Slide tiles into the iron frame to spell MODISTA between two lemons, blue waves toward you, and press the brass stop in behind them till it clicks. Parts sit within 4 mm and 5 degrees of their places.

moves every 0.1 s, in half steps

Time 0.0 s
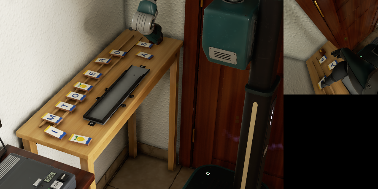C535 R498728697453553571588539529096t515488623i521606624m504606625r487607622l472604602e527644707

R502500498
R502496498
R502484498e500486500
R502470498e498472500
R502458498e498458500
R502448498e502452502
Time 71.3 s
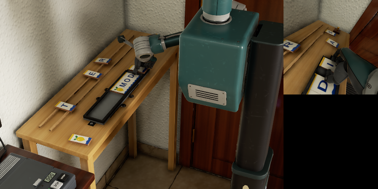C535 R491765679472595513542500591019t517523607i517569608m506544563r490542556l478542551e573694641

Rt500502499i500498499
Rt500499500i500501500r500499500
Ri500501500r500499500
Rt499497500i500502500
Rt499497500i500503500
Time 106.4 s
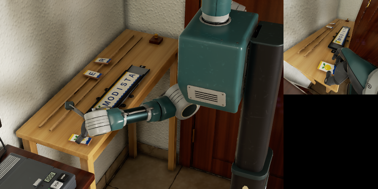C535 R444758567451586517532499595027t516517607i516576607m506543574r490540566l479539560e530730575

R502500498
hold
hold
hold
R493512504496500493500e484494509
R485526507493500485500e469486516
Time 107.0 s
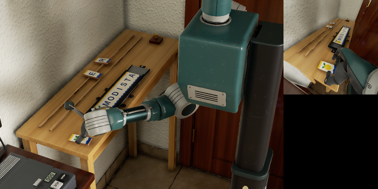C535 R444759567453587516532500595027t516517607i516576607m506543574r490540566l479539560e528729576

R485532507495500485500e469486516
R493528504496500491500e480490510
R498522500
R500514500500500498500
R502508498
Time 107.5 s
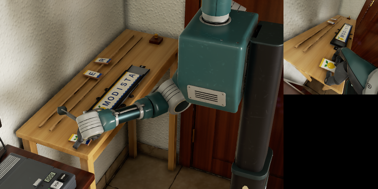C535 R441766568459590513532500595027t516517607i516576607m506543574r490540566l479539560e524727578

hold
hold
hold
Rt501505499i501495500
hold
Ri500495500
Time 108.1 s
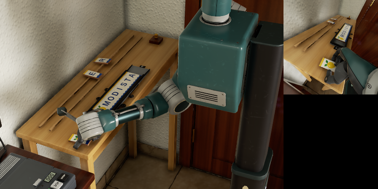C535 R441767568460591514532500595021t517522606i517572607m506543574r490540566l479539560e524727578

Rt500502500i500495500
Ri500495500
Rt499497500i500500501
Rt499500500i500499499l500500499
Rt500502500i501497499m500500497r500500497l500500498
R502494502l501500497
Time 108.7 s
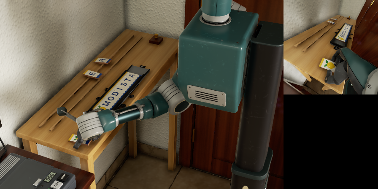C535 R441767568460591514532500595020t516521606i517569607m506543574r490540566l479539559e524727578

R505482505t501504499i501495499m500500497r500500497
R512472520501500506500t500504498i500494498m500500497r500500497l501500497
R522464538505500515500t500505498i501493498m500500497r500500497
R532462561509502523500t500504499i501494498m500500497r500500497l500500498
R540460576509504525500t500502499i501495498m500500497r500501498l500501498e557506572
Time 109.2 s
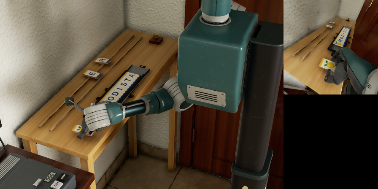C535 R445759576452586516532500595019t517523607i517569608m506543568r490540560l479539555e530729585

R543466583509504525500m500501498l500501499e570506566
R544474587509502523500r499502499l500501500e587512540
R547484591505504517500t499503498l500501500e598516513
R547492593504504509500e588508513
R545498593503504504500i501494498
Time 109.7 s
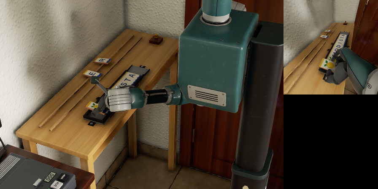C535 R455753597439577522535501594019t517523607i517569608m506544566r490542559l479540554e551731595

R543500595i500495498l500500499
R543500595502504500500t499502499
R543500593l501500500e554474557
R545498591500504500500i501495498m500500501r500500501e552470559
R545498593500504500500e554466555
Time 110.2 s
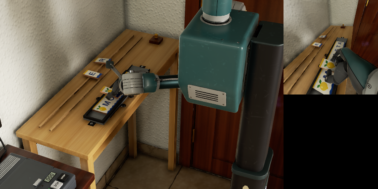C535 R467753625440576524537500593019t516523607i517569608m506544566r490542559l479541553e566725609

R545500593500504500500e552464549
R543498593e550460547
R545498593502504500500e550458545
R545498593502504500500e547456544
R545498593500504500500e545454540
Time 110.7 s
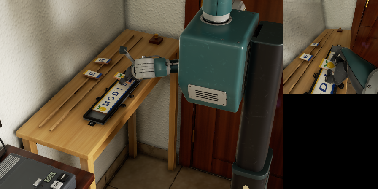C535 R479753650440576526540500592019t516523607i517569608m506544567r490542559l479541553e579715620

R545500595500504500500e540454537
R543504593499504496500e532454537
R543510593495504487500e518456537
R538514588492502481500t500503498i501494498e505460536
R534518581489502478500m500500499r500500499e496466531
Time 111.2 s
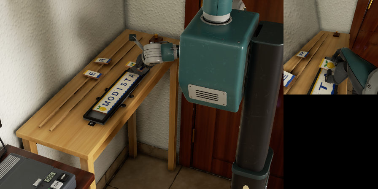C535 R490756674447581525543500590019t516523607i517569608m506544567r490542559l479541553e585704630

R527516566489502476500t500504498i501493498m500500498r500500498l500501499e485474527
R520512547489502476500t500505498i501492497m500500497r500501497l500501498
R511506526492500481500
R506502509496500489500m500501498
R504500501499500496500t499503498i501494498
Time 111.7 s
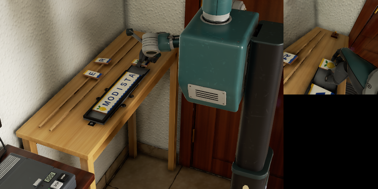C535 R494760685462591518543500590019t517523607i517569608m506545563r490543557l478542551e581700634

Rt499502498i501495498m500500501r500499501l500500501
R502498498m500499503r500499502l500499502
hold
Rt500502499
hold
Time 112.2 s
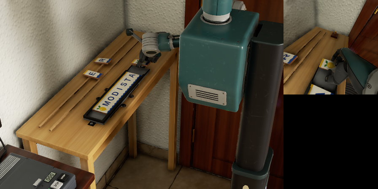C535 R495760686462591518543500590019t516523607i517569608m506544566r490542559l478541553e581700634

hold
R498512492503500504500
R498524488504500507500
R497524484504500507500
R495510483
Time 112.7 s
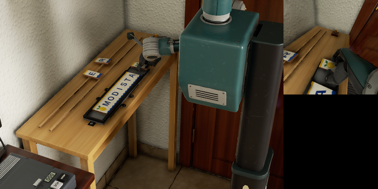C535 R494763684459589520543500590019t516523607i517569608m506544566r490542559l478541553e582703632

R491504473
R487504468
R489502478
R496500491
hold
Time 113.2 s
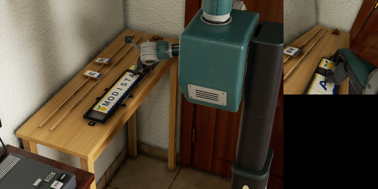C535 R492764679458589520543500590019t517523607i517569608m506544566r490542559l478541553e580705630

hold
Rt499501499i500497499
Rt499500500i500500501
Rt500499500i500501500
Rt500498500i500502500
Rt500497500i500503500
Rt499496500i499503500
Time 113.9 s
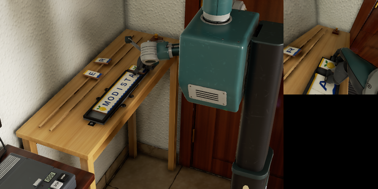C535 R492764679458589520543500590020t517522607i517570608m506544566r490542559l478541553e581705630

Rt499495501i500503500
Rt499495501
hold
hold
R499500494493500497500t498497500
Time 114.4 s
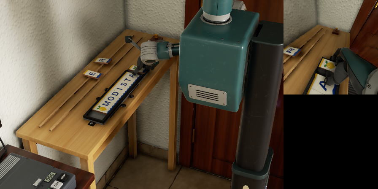C535 R492764679458589520543500590027t517517607i517574608m506544566r490542559l478541553e581705630

R495500493480498492500t498498500
R489498486469498490500
R483496477465496489500e473490518
R481494467472496491500e474496511
R480496459487498494500e478504502
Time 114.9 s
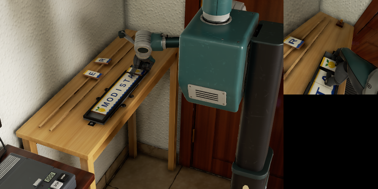C535 R488764673465594496542519589029t515516607i517574608m506544566r490542559l478541553e575704633

R478496453t501502500
R478498451t501503500i499500500
R481498455
R487498466
R492500479
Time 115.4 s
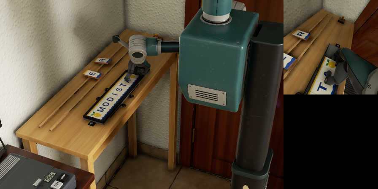C535 R483764663466594496542519589026t516518607i516575609m506544566r490542559l478541553e572707631

R496500489i500499499
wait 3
Ri501498500
hold
hold
R502484502t500498499i500501499m500499504r500500502l501499502
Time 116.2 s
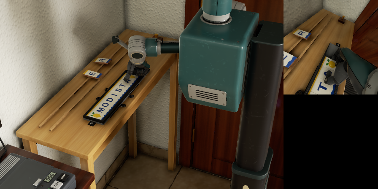C535 R483764663466594496542519589026t516519607i517575608m506544566r490542559l478540553e571708631

R505468507500500502500m500500506r500501503l501499504
R513450522508500511500i499501499m500500506r500501504
R522440538514500522500i499501500m500500504r500500502l500500504
R532442561518500529500r500500502l500500502e569450521
R538452580520500531500m500500501r500499501l500500502e573446518
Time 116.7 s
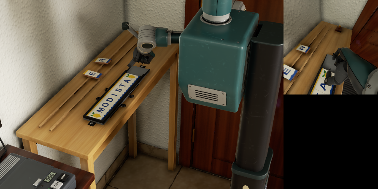C535 R488751674452587505539516590028t516517606i516577607m506543573r490542563l478539559e581701634

R541472592520500531500m500500501r500499501e567454507
R542490598520498529500r500499501e556468497
R544498599518498527500r500499501e546478493
R545500601517498523500r500499501e531484494
R545500601513496514500r500499501e513482504
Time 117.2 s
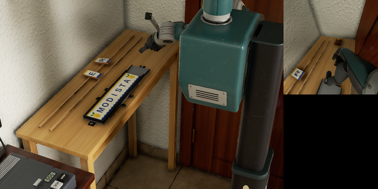C535 R497748700433572516534511593028t516517606i516577607m506543574r490541565l478539560e594692634

R543500604511494504500e497476517
R541500604508494498500r500500501e487470525
R541500602507496495500e474468532
R541498602506496489500
R540498600505494483500
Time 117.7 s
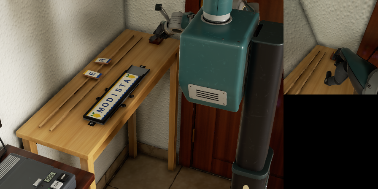C535 R507749724434574517529505595028t516517606i516577607m506543574r490540566l478539560e590685641

R537504595502496479500
R533512585502496477500
R522516561499498476500
R513516536495500476500
R504512511497500484500
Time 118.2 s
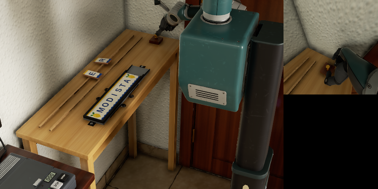C535 R515753745451586513527501596028t516517606i516577607m506543574r490540566l479539560e574683646

R500506498499500494500
hold
R503498493
hold
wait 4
R500496492
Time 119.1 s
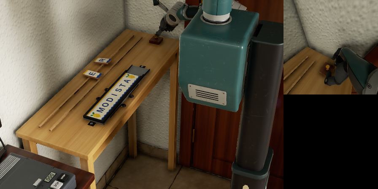C535 R515754745452586513527500596028t516517606i516577607m506543574r490540566l479539560e572684646

hold
hold
hold
R493506497t500503500i500497500
R486518501t501508500i501492500
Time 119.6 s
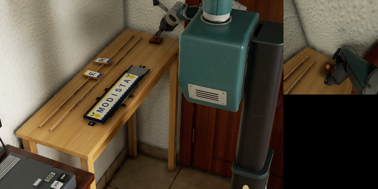C535 R514754745452586513527500596027t516518606i516576607m506543574r490540566l479539560e572684646

R485524499t500504500i500499500
R491520498t500503499i500498499m500500498r500500499l500500499
R499516496t501500500i500496500m499500500r500499500l500499500
R501512496t501501500m500500501r500500501
Rt501503501i501496501m500500501r500500501
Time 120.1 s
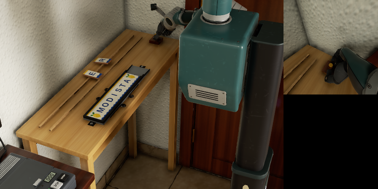C535 R512760745451586513526500596018t517523606i517569607m506543574r490540566l478539560e564688645

Rt500504500i500498500l501500500
Rt500499500
Rt500501499i500497499m500500499r500500498l500501499
Ri500500501m500501500r500500499l500501500
Ri500498499m500500499
Rt500501500i500501500m500500501r500500501l500500501
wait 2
Rt500504500i500495500
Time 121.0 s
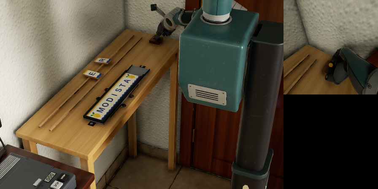C535 R512760746452586513527500596013t517527606i517567607m506543574r490540566l478539560e564689645

Ri500495500
Rt500504500i500495500
Ri500495500
Rt500502500i500495500
Ri500495500
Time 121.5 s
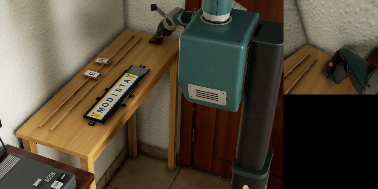C535 R512760746452586513527500596005t517532606i518560608m506543574r490540566l478539560e564689645

Rt500500499i500499499l500500499
Rt501504498i501497497m500500497r500500497l501500498
Rt501507497i501494496l501500497
R500494492m500500497r500500497
R500490492t501507497i502492497m500500497r500500497l501500497
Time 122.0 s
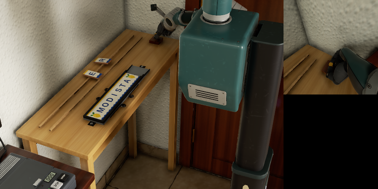C535 R512760745452586513527500596003t517533606i518559607m506544571r490540563l479539557e564689645

R503484493m500500497r500500497
R502480489m500500497r500500497l500500498
R499474484m500500497r500500497l500500498
R493476465
R486486438i500492496m500500497r500501498l500501498
